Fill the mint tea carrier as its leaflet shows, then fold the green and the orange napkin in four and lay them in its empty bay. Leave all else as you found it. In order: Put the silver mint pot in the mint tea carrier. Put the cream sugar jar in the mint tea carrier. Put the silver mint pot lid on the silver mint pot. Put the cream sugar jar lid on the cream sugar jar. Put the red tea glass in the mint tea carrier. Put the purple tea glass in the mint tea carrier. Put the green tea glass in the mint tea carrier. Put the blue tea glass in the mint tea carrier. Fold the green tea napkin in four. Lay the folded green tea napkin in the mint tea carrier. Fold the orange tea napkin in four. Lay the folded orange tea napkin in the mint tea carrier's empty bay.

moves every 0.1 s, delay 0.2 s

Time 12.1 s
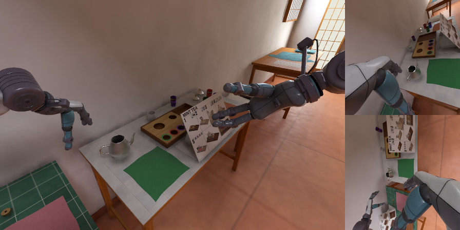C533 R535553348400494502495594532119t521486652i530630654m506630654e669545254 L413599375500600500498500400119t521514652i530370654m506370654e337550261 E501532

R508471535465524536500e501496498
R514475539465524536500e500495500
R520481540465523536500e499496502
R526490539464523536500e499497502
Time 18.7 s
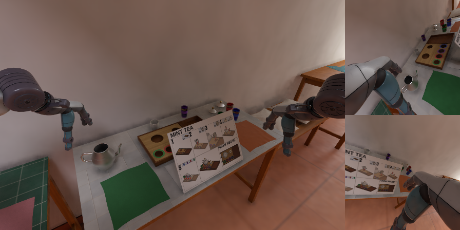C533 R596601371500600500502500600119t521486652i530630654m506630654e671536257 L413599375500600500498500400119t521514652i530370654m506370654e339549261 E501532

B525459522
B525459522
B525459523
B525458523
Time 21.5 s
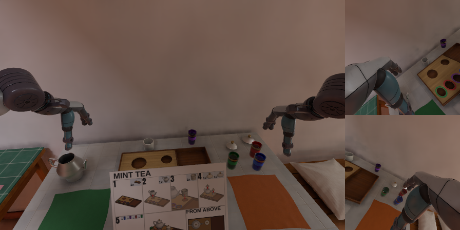C533 R596601371500600500502500600119t521486652i530630654m506630654e670536256 L413599375500600500498500400119t521514652i530370654m506370654e338549261 E501532

B516474514
B515475514
B514477513
B513478512
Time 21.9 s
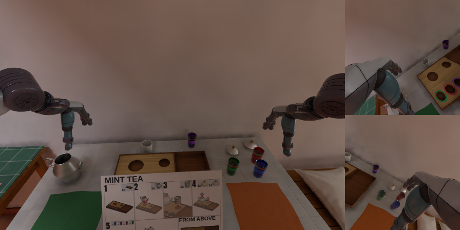C533 R596601371500600500502500600119t521486652i530630654m506630654e670536256 L413599375500600500498500400119t521514652i530370654m506370654e338549261 E501532

B512480511
B511481510
B510483509
B510484508
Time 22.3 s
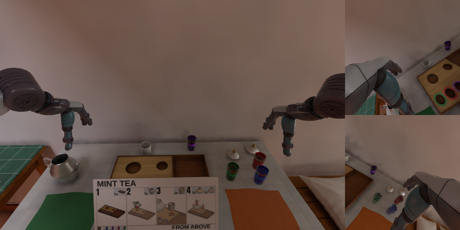C533 R596601371500600500502500600119t521486652i530630654m506630654e669536256 L413599375500600500498500400119t521514652i530370654m506370654e337549261 E501532

B509486508
B508487507
B506489506
B505491505
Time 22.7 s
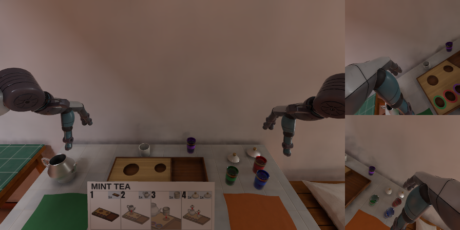C533 R596601371500600500502500600119t521486652i530630654m506630654e669536255 L413599375500600500498500400119t521514652i530370654m506370654e337549261 E501532

B505492504
B504494503
B503495502
B501497502
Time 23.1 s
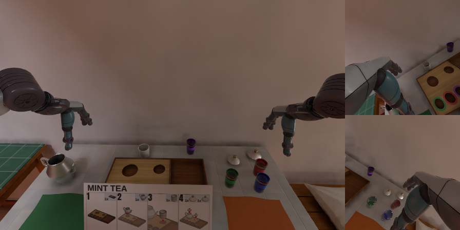C533 R596601371500600500502500600119t521486652i530630654m506630654e669536255 L413599375500600500498500400119t521514652i530370654m506370654e337549261 E501532

hold
hold
hold
hold
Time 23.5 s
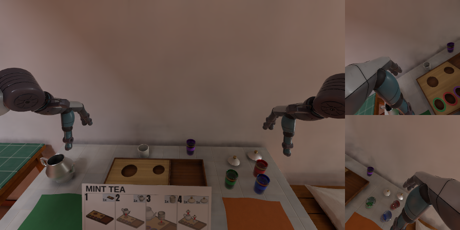C533 R596601370500600500502500600119t521486652i530630654m506630654e668536254 L413599375500600500498500400119t521514652i530370654m506370654e337549261 E501532

hold
hold
hold
hold
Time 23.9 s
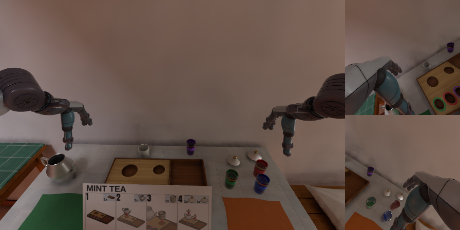C533 R596601371500600500502500600119t521486652i530630654m506630654e669536255 L413599375500600500498500400119t521514652i530370654m506370654e337549261 E501532

hold
hold
hold
E499508
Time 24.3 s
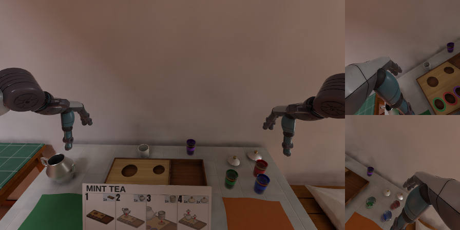C533 R596601371500600500502500600119t521486652i530630654m506630654e669536255 L413599375500600500498500400119t521514652i530370654m506370654e337549261 E501532

E497530
E495554
E494566
E495555
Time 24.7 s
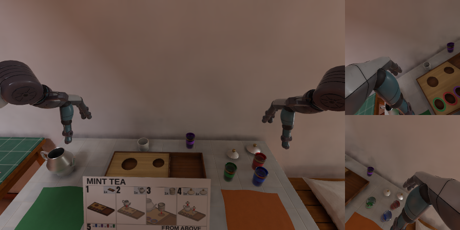C538 R595599372500600500501500600119t521486652i530630654m506630654e668534257 L412597375500600500499500400119t521514652i530370654m506370654e336547260 E501538

hold
hold
hold
hold
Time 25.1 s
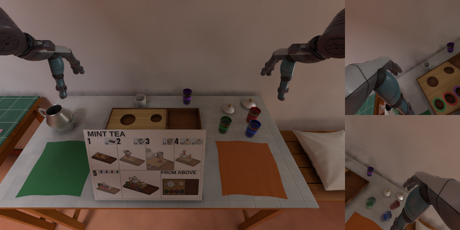C549 R593595375500600500499500600119t521486652i530630654m506630654e668530261 L409593376500600500500500400119t521514652i530370654m506370654e336543259 E500548

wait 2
L498501501
L489508504t500497501i500503501m500504500
L479517507t500493501i500507501m500507500
L468526511t500490501i500510501m500510500
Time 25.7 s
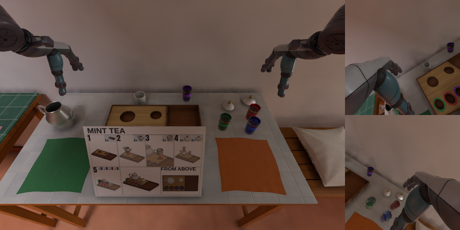C549 R593595375500600500499500600119t521486652i530630654m506630654e668530261 L409593376500600500500500400119t521513652i530370654m506370654e336544259 E500549

L460531514t500489500i500510500m500511500
L457534514t500495500i500503500m500505500
L457534514t500496500i500503500m500504500
L457534515t500496500i500503500
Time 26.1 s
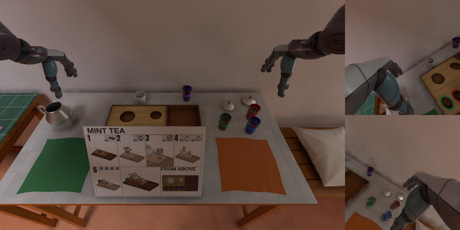C549 R593595375500600500499500600119t521486652i530630654m506630654e668530261 L394604381500600500500500400099t522501653i530383655m506382654e335546255 E500549

L457534515t500499500i500500499
L458535514t500499500i500499500e501503502
L458535514t500501500i501500500
L459535515i500502500
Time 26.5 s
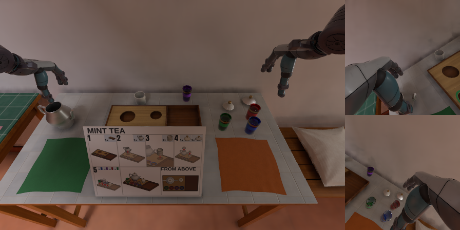C549 R593595375500600500499500600119t521486652i530630654m506630654e668530261 L378617386500600499500499400094t522498653i530385655m506384654e335549255 E500549

L461536513
L470531510
L481524507
L492514503
